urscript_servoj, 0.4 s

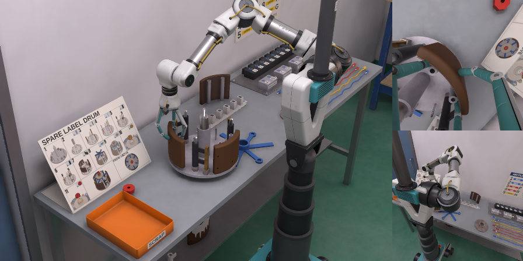R joints 117 -13 -117 90 119 -60 89, 472 226 160, 0 0 -100, 100 0 0, 64, tips 0 -53 199, 7 4 199, -47 28 199. Torso joints 396. Base. Camera -795 1623 1463, 52 -64 -56, -77 -63 1
servoj([2.0475, -0.2238, -2.0484, 1.5732, 2.0829, -1.0433, 1.5472])
rq_move(161)
set_thumb([0.000, -0.053, 0.199])
set_index([0.007, 0.004, 0.199])
set_middle([-0.047, 0.028, 0.199])
set_torso([0.396])
set_base([0.000, 0.000, 0.0000])

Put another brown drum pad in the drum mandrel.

servoj([2.0198, -0.2163, -2.0476, 1.5870, 2.0356, -1.0350, 1.5736])
rq_move(183)
set_thumb([0.000, -0.035, 0.197])
set_index([-0.012, -0.010, 0.189])
set_middle([-0.025, 0.013, 0.196])
set_base([0.000, 0.000, -0.0001])
